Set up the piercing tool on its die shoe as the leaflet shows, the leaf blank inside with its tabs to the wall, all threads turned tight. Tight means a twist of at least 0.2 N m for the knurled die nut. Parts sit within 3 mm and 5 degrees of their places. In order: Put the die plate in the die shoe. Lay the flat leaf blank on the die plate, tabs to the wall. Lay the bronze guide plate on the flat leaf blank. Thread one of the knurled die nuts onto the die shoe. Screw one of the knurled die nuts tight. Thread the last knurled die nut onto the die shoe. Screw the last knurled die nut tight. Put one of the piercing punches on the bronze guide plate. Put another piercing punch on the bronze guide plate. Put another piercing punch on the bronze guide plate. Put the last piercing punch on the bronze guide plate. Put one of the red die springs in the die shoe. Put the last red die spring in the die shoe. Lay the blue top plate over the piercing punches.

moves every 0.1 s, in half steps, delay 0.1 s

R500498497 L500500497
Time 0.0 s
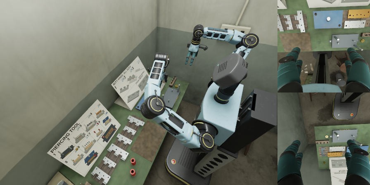C548 R588664479500600500447500415112t519434631i519566631m481566631r481434631e659621452 L519668413500600500553500585111t519566631i519434631m481434631r481566631e503626339

B502497501
B506487502
B512475503
B518464505
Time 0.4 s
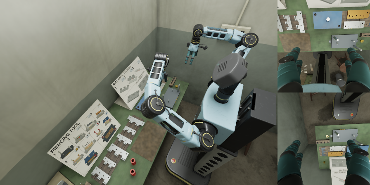C548 R588664481500600501448501415112t519434631i519566631m481566631r481434631e659621455 L519668415500600500552500585111t519566631i519434631m481434631r481566631e503626341

B524455507
L502500506 B527449507
B527446507
B527447508
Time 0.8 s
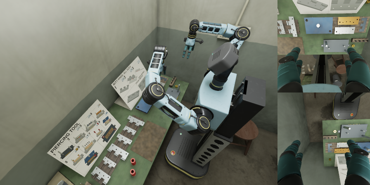C548 R587665505500600500449500414112t519434631i519566631m481566631r481434631e658621476 L519668437500600500551500586111t519566631i519434631m481434631r481566631e505626360

B525451508
B521459506
B516468504
B510480503
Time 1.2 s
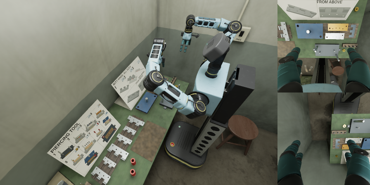C548 R586665527500600500451500413112t519434631i519566631m481566631r481434631e658621500 L520668457500600499549500587111t519566631i519434631m481434631r481566631e507626380

hold
hold
hold
hold
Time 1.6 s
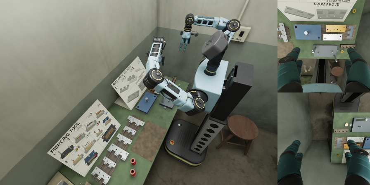C548 R586664529500600500451500413112t519434631i519566631m481566631r481434631e657621506 L520668459500600500549500587111t519566631i519434631m481434631r481566631e507626385

hold
hold
hold
hold
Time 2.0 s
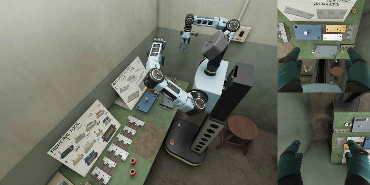C548 R585665530500600500451500413112t519434631i519566631m481566631r481434631e657621506 L520668461500600499549500587111t519566631i519434631m481434631r481566631e507626386

hold
hold
R502500499
hold
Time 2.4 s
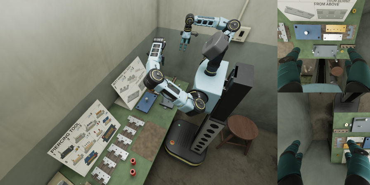C548 R585664530500600500451500413112t519434631i519566631m481566631r481434631e657621506 L520668460500600500549500587111t519566631i519434631m481434631r481566631e507626385

hold
hold
R503502498498498501500
R505516504495496504500
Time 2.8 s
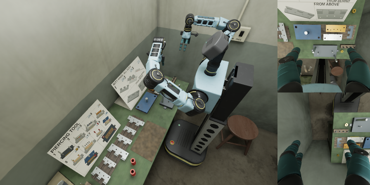C548 R586664530500600500451500413112t519434631i519566631m481566631r481434631e657621506 L520668460500600500549500587111t519566631i519434631m481434631r481566631e507626385

R509534508492490506500e515540519
R509556511489484511500e520562530
R500578507484474515500e520586540
R486596498482464516500e510602550
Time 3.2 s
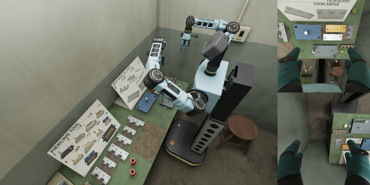C548 R587671531496600494457493410112t519434631i519566631m481566631r481434631e660626508 L520668460500600500549500587111t519566631i519434631m481434631r481566631e507626385

R464610480481450517500e492616559
R437616457483436518500e470622566
R413614436489422519500e447616568
R396604413496410518500e418600570
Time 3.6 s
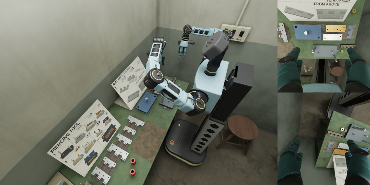C548 R580689528489598481486479403112t519434631i519566631m481566631r481434631e660644517 L520668460500600500549500587111t519566631i519434631m481434631r481566631e507626385

R391588400505402516500e395580563
R396572391514398512500e381554555 Le501500502
R409556394522400509500e377526544 Le501500502
R424544404528404507500e379498532 Le500502500
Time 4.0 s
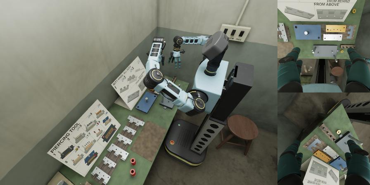C548 R562704512494597478541482411112t519434631i519566631m481566631r481434631e644659528 L519668460500600500549500587111t519566631i519434631m481434631r481566631e507626385

R442534421531412504500e390480521 Le500502503
R459526440530426503500e410472511
R474518459527442502500e430470503
R485510474520460500500e454476502
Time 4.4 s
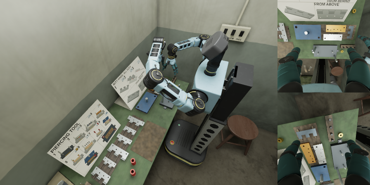C548 R553711500500600493579496439112t519434631i519566631m481566631r481434631e625658532 L519668460500600500549500587111t519566631i519434631m481434631r481566631e507626385

R492504486513476500500e473484501
hold
hold
hold
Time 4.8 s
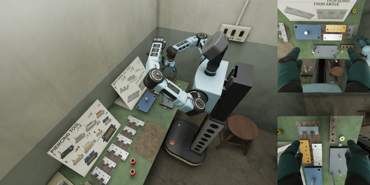C548 R551712498500600500587500451112t519434631i519566631m481566631r481434631e619655532 L520668460500600500549500587111t519566631i519434631m481434631r481566631e507626386

hold
hold
R501498494
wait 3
R494502489t500504500i500495500m500495500r500504500 L495502486
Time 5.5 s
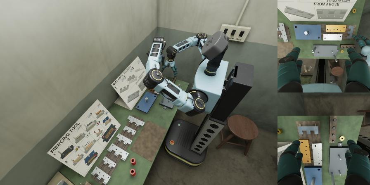C548 R551711498500600500587500451112t519434631i519566631m481566631r481434631e619655532 L520668460500600500549500587111t519566631i519434631m481434631r481566631e507626385

R484508479t500512500i500488500m500488500r500512500 L488508474
R462520461t500512500 L472518451
R443530443t500511500i500489500m500489500r500511500 L457526427
R426540426t500511500i500489500m500489500r500510500 L443534405
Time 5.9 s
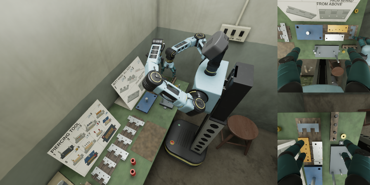C548 R548714494500600500587500451094t519446631i519555631m481555631r481445632e615655532 L517670456500600500549500587111t519566631i519434631m481434631r481566631e505627382

R415546419t500511500i500489500m500489500r500511500 L434538394
R418552419t500511500i500489500m500489500r500511500e386510466 L431542387
R427552427t500511500i500489500m500489500r500510500 L433544385e481534383
R449546446t500504500i500491500m500491500r500510500 L431544384
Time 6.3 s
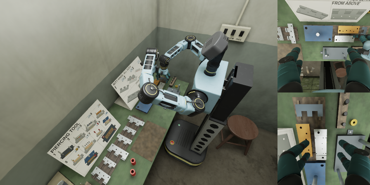C548 R534722482501600500587499451069t519458631i519543632m481543632r481456632e596656528 L506677439500600501549499587111t519566631i519434631m481434631r481566631e499632365

R469536466t500504500i500496500m500496500r500504500 L431542384
Ri500497500m500497500r500504500 L433544385
R496510495t500508499i500490499m500490499r500509499 L434546387
R499502498t500501500i500498500m500498500r500502500 L438548396
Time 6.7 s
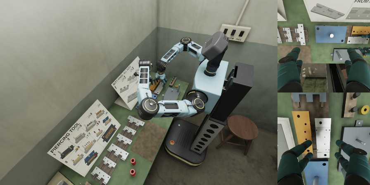C548 R528727476501600500587499451058t519463631i519537632m481537632r481463632e586658524 L494684420500600501549499587111t519566631i519434631m481434631r481566631e498638346

L444548407
Ri500503500m500503500 L461542432
Rt500499500 L476534458
L490522480
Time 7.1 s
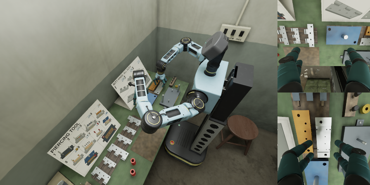C548 R528728476500600500587500451055t519464631i519535631m481535631r481465632e586658524 L485692405500600501549499587111t519566631i519434631m481434631r481566631e501645331

hold
hold
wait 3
R503500500
R504500502 L503498500
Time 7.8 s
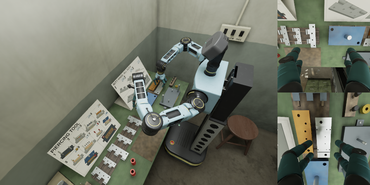C548 R528728476500600500587500451055t519464631i519536631m481536631r481464632e586658524 L484694404500600500549500587111t519566631i519434631m481434631r481566631e502647330

hold
L504498499
hold
hold
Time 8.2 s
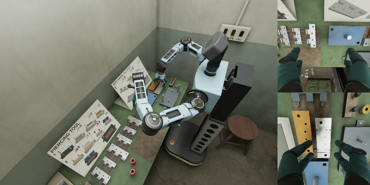C548 R528728476500600500587500451055t519464631i519536631m481536631r481464632e586658524 L484694404500600500549500587111t519566631i519434631m481434631r481566631e502647330

L503498500
hold
R501504502
R501514502
R501530502
R502544503
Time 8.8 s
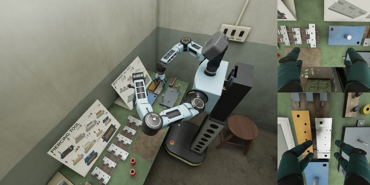C548 R528729476500600500587500451055t519464631i519536631m481536631r481464632e586659524 L484694404500600500549500587111t519566631i519434631m481434631r481566631e502647330

R504554502501502502500
R503556500
R503550500
R501542502
